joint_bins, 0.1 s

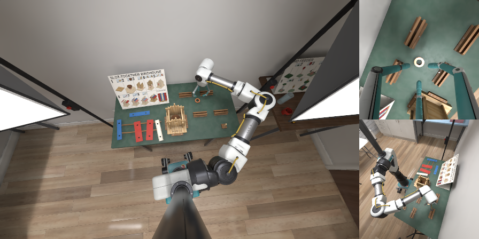R joints 109 51 -105 100 99 -85 -127, 618 -296 123, -1 0 -100, -99 11 1, 58, tips 0 -36 200, 30 18 200, -31 17 200. Torso joints 297. Base. Camera 101 -20 995, 35 -7 -93, -21 -98 0

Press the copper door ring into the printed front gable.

122 128 127 128 123 133 129 84 128 128 128 128 128 128 128 128 128 128 128 128 128
